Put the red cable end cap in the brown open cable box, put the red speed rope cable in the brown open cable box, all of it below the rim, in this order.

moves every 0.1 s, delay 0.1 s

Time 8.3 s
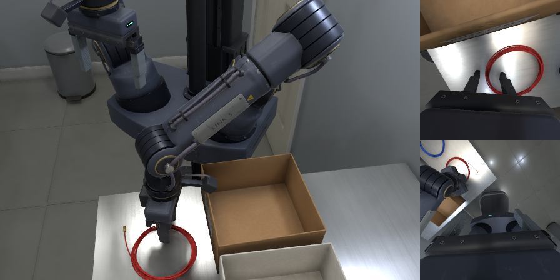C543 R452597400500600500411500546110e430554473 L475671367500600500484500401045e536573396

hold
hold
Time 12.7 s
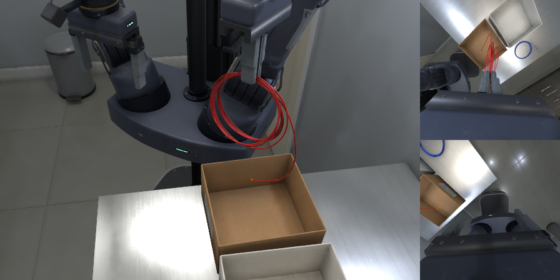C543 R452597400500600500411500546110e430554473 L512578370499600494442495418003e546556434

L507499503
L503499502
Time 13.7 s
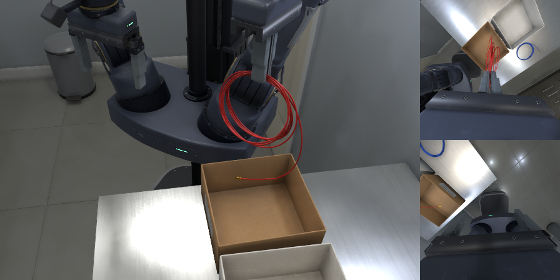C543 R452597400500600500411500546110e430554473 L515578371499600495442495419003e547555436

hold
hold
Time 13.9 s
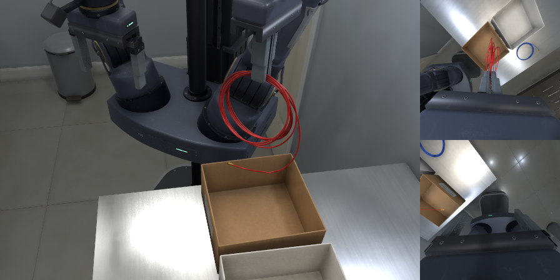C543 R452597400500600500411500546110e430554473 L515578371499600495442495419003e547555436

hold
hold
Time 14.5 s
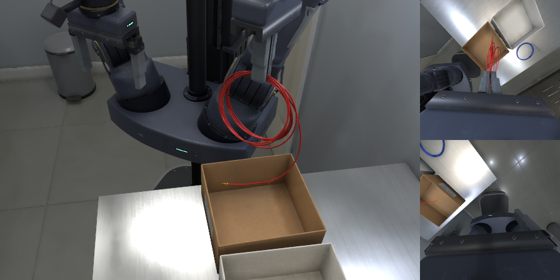C543 R452597400500600500411500546110e430554473 L515578371499600495442495419003e547555436

hold
hold
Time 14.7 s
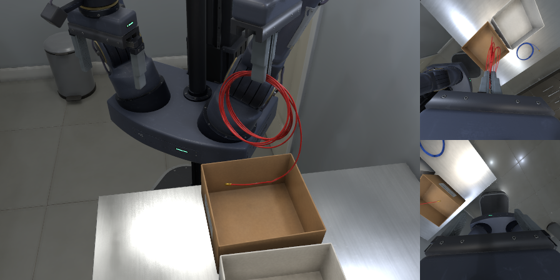C543 R452597400500600500411500546110e430554473 L515578371499600495442495419003e547555436

hold
hold
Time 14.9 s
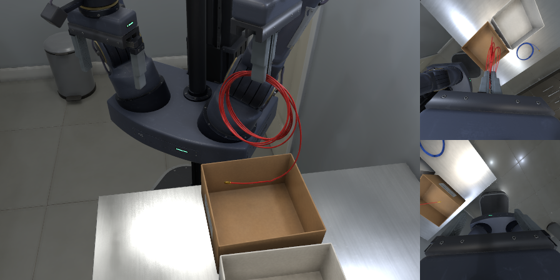C543 R452597400500600500411500546110e430554473 L515578371499600495442495419003e547555436

hold
hold
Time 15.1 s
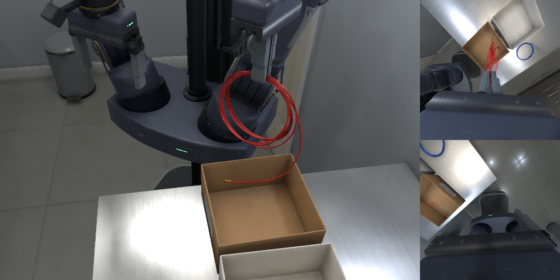C543 R452597400500600500411500546110e430554473 L515578371499600495442495419003e547555436

hold
hold
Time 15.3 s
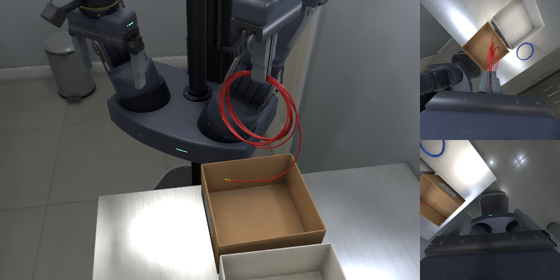C543 R452597400500600500411500546110e430554473 L515578371499600495442495419003e547555436

hold
hold
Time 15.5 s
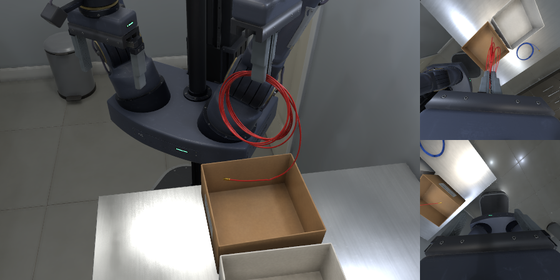C543 R452597400500600500411500546110e430554473 L515578371499600495442495419003e547555436

hold
hold
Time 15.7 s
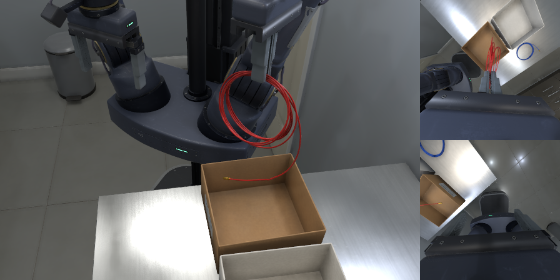C543 R452597400500600500411500546110e430554473 L515578371499600495442495419003e547555436

hold
hold
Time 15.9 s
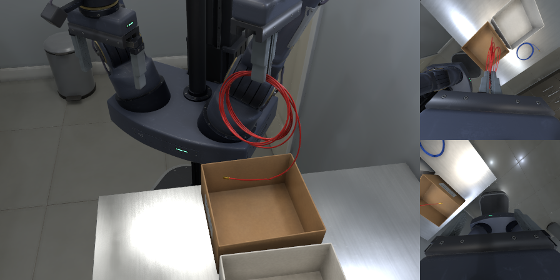C543 R452597400500600500411500546110e430554473 L515578371499600495442495419003e547555436

hold
hold
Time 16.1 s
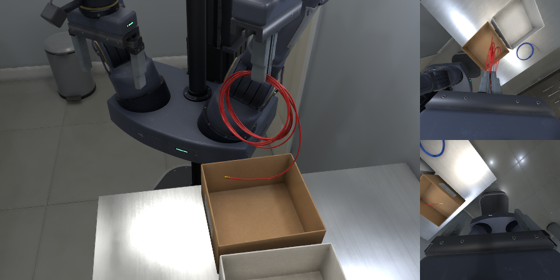C543 R452597400500600500411500546110e430554473 L515578371499600495442495419003e547555436

hold
hold
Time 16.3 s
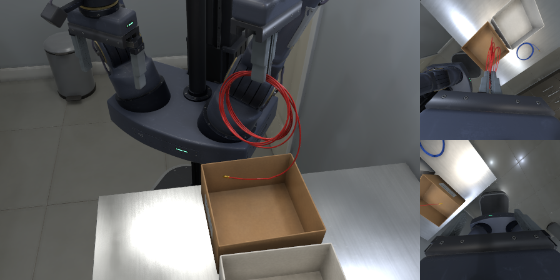C543 R452597400500600500411500546110e430554473 L515578371499600495442495419003e547555436

hold
L500507500503500499500
L500516499505500499500
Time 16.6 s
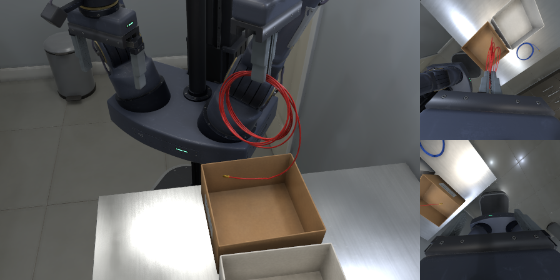C543 R452597400500600500411500546110e430554473 L515578371499600495442495419003e547555436

L500529497
L500538497
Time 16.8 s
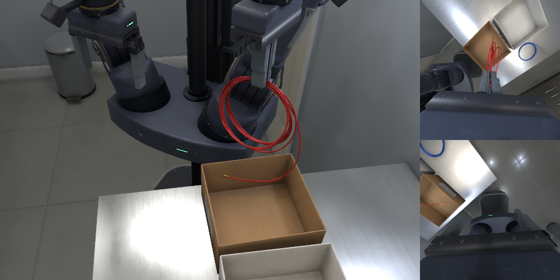C543 R452597400500600500411500546110e430554473 L515581370500600498442499419003e547556435

L500544497500500500500
L499545496
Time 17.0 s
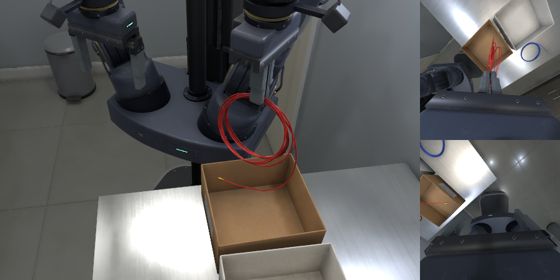C543 R452597400500600500411500546110e430554473 L515592369500600499442500419003e548555438

L497546495
L497545495
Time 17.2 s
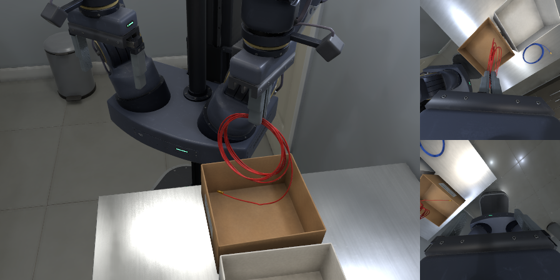C543 R452597400500600500411500546110e430554473 L515599368500600500442500419003e548555438

L497543495
L497542495
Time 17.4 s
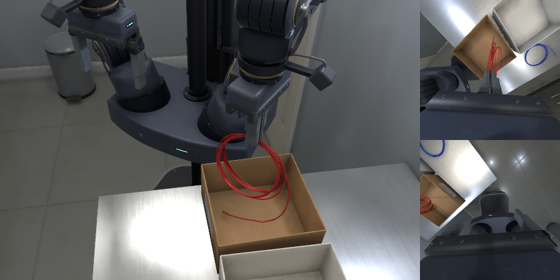C543 R452597400500600500411500546110e430554473 L514609367500600500442500419003e548555438

L496542495
L497543496
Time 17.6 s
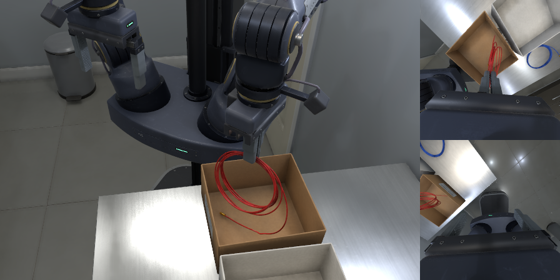C543 R452597400500600500411500546110e430554473 L514620365500600500442500419003e547556435

L499542498
L502539501
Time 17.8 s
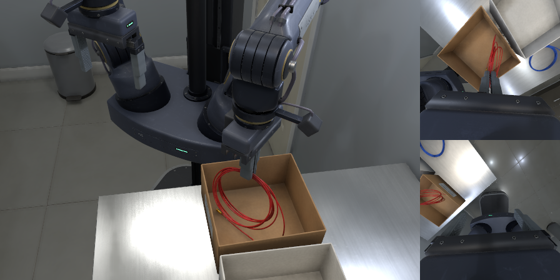C543 R452597400500600500411500546110e430554473 L513627364500600500442500419003e547556434

L508530509
L515519518
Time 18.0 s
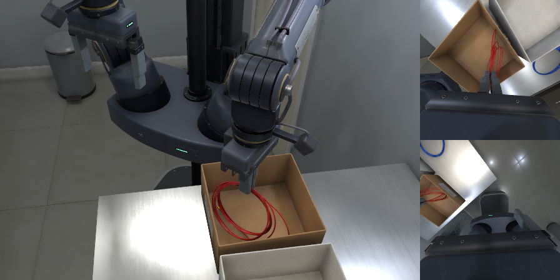C543 R452597400500600500411500546110e429554473 L514636364500600500442500419003e547556432

L519511524
L521509525
